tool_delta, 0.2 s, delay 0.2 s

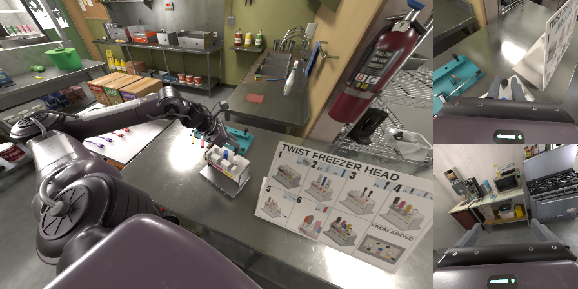R 538 163 -462, 95 26 -17, -23 24 -94, 110. L 72 390 419, 72 68 14, 20 -1 -98, 23. Base. Head 40 44. Camera 613, 0 69 72, 100 0 0

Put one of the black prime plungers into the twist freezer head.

R500500500500500500500 L510500500504485497500 B500500500 E499500
